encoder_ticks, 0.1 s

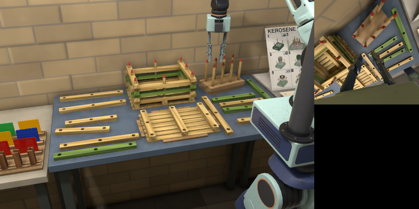R joints -13 39 -6 87 4 54 25, 578 87 191, 0 -1 -100, -33 -95 1, 34. Torso joints 399. Base. Camera -641 627 726, 84 -19 -51, -22 -97 -1
1894,2495,1977,3041,2097,2662,2334,34,399,0,0,2048

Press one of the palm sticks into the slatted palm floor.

1912,2525,1976,3003,2100,2667,2323,34,399,0,0,2048
